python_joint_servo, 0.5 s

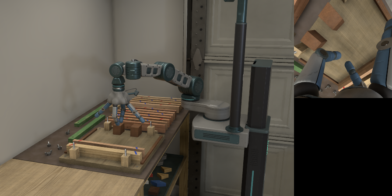R joints 9 -77 56 34 59 89 -86, 470 403 130, 1 1 -100, -8 100 1, 20, tips 0 -20 157, 124 0 138, 0 20 158, -124 0 138. Torso joints 585. Base. Camera -253 1741 679, 38 -88 -27, -92 -39 -1
arm.servo_j([0.155, -1.340, 0.975, 0.588, 1.033, 1.561, -1.501])
arm.gripper.move(0.020)
arm.move_thumb(0.000, -0.020, 0.157)
arm.move_index(0.124, 0.000, 0.138)
arm.move_middle(0.000, 0.020, 0.158)
arm.move_ring(-0.124, 0.000, 0.138)
torso.move(0.585)
base.move(0.000, 0.000, 0.000)

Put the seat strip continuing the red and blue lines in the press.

arm.servo_j([0.682, -1.747, 0.963, 0.609, 1.127, 1.570, -1.715])
arm.gripper.move(0.021)
arm.move_index(0.123, 0.000, 0.139)
torso.move(0.584)
